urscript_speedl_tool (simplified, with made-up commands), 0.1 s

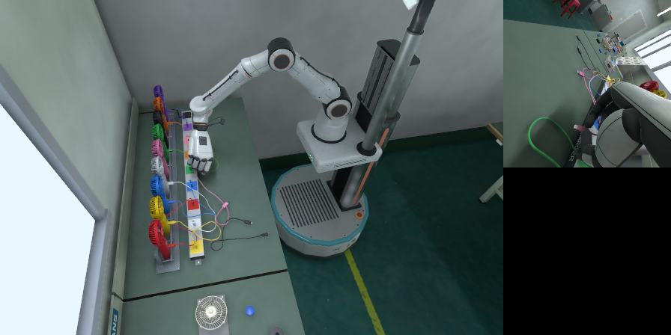R -252 1094 893, -32 94 -16, 31 -5 -95, 0, tips 25 52 154, 26 80 156, 9 63 95, -14 59 84, -31 57 76. Base. Camera 1137, -1 77 64, 100 1 0

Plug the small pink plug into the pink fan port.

speedl(in_tool([0.011, 0.012, 0.032, 0.20, -0.10, 0.40]), a=5)
rq_move(255)
set_thumb([0.000, 0.000, 0.000])
set_index([0.000, 0.000, 0.000])
set_middle([0.000, 0.000, 0.000])
set_ring([0.000, 0.000, 0.000])
set_little([0.000, 0.000, 0.000])
set_base([0.000, 0.000, 0.00])
